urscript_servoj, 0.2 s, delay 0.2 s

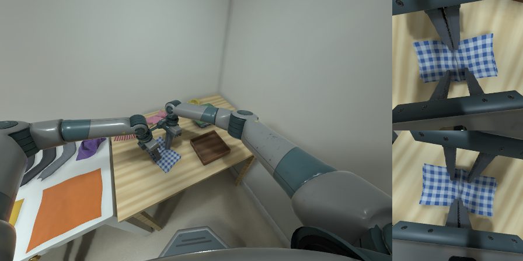R joints 70 3 -85 62 89 -78 -75, 620 111 17, -22 26 -94, 76 65 1, 2. L joints 79 39 -102 107 -107 70 23, 567 172 18, 5 -7 -100, -76 -65 0, 40. Torso joints 737. Base. Camera 136 -7 662, 68 -8 -73, -11 -99 0
servoj([1.2186, 0.0514, -1.4754, 1.0796, 1.5613, -1.3612, -1.3071]) # right
rq_move(250) # right
servoj([1.3741, 0.6775, -1.7832, 1.8707, -1.8606, 1.2191, 0.3960]) # left
rq_move(175) # left
set_torso([0.737])
set_base([0.000, 0.000, 0.0000])

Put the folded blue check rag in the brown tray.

servoj([1.2159, 0.0503, -1.4778, 1.0754, 1.5591, -1.3602, -1.3090]) # right
rq_move(249) # right
servoj([1.3781, 0.7308, -1.7658, 1.9366, -1.8922, 1.1910, 0.4179]) # left
set_base([0.000, 0.000, -0.0002])
